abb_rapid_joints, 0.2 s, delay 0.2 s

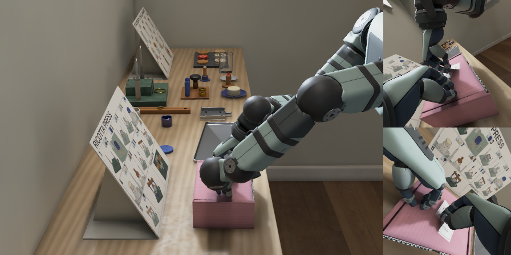R joints 40 -9 129 81 3 103 -110, 502 81 957, -15 5 -99, 94 -31 -16, 0, tips 13 38 102, 14 46 104, 3 47 106, -10 41 102. L joints 95 31 28 69 -28 -50 -74, 506 142 944, -26 -32 -91, -24 93 -26, 6, tips 13 -30 104, 17 -49 105, 4 -49 105, -10 -51 103. Torso joints 841. Base. Camera 551 1380 1638, 3 -92 -39, -100 -3 -2
T_ROB_R: MoveAbsJ [40.0,-9.1,129.2,80.7,2.9,102.5,-109.9], vmax, fine, tool0;
T_ROB_R: g_MoveTo 0.0;
T_ROB_R: Set_thumb [12.8,38.4,101.7];
T_ROB_R: Set_index [14.1,45.6,104.0];
T_ROB_R: Set_middle [3.2,46.9,106.5];
T_ROB_R: Set_ring [-10.4,40.9,102.1];
T_ROB_L: MoveAbsJ [94.9,30.8,28.3,69.0,-27.9,-50.0,-74.1], vmax, fine, tool0;
T_ROB_L: g_MoveTo 5.9;
T_ROB_L: Set_thumb [13.1,-30.4,104.2];
T_ROB_L: Set_index [17.4,-48.9,105.3];
T_ROB_L: Set_middle [3.6,-48.7,104.8];
T_ROB_L: Set_ring [-10.3,-50.9,102.7];
Set_torso [840.6];
Set_base [0.0,0.0,0.0];

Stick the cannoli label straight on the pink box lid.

T_ROB_R: MoveAbsJ [36.5,-7.0,132.3,86.5,2.3,100.0,-110.5], vmax, fine, tool0;
T_ROB_R: Set_thumb [18.9,62.2,87.4];
T_ROB_R: Set_index [16.9,31.0,97.2];
T_ROB_R: Set_middle [4.4,29.7,96.2];
T_ROB_R: Set_ring [-10.4,41.3,102.0];
T_ROB_L: MoveAbsJ [93.7,30.5,28.4,68.0,-27.4,-50.4,-73.7], vmax, fine, tool0;
T_ROB_L: Set_thumb [12.9,-30.3,104.1];
T_ROB_L: Set_index [17.3,-48.5,104.8];
T_ROB_L: Set_middle [3.7,-49.3,104.7];
T_ROB_L: Set_ring [-11.3,-51.1,103.6];
Set_base [0.0,-0.1,0.0];
